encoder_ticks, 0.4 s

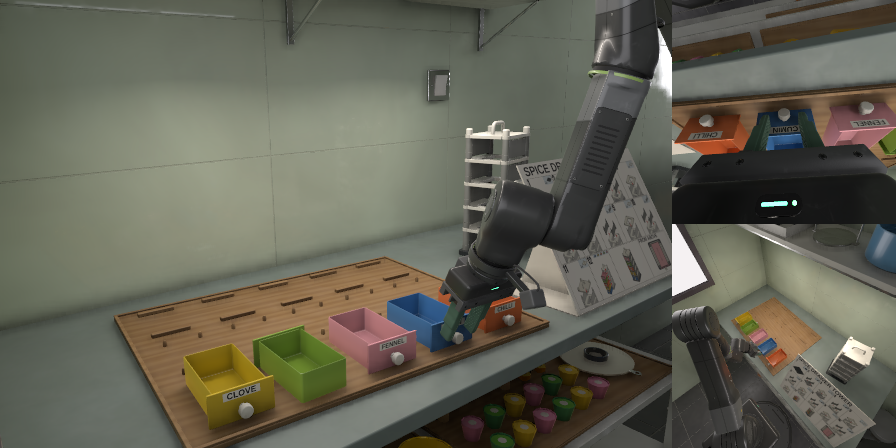R joints -59 50 112 -76 23 137, 387 343 46, 42 -4 -91, 9 100 0, 40. Torso joints 515. Base. Camera -127 965 410, 78 -58 -24, -60 -80 -3
1382,2622,3323,1182,2310,3602,40,515,0,0,2048

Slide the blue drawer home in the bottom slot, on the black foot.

1399,2652,3320,1100,2299,3674,40,515,0,0,2048
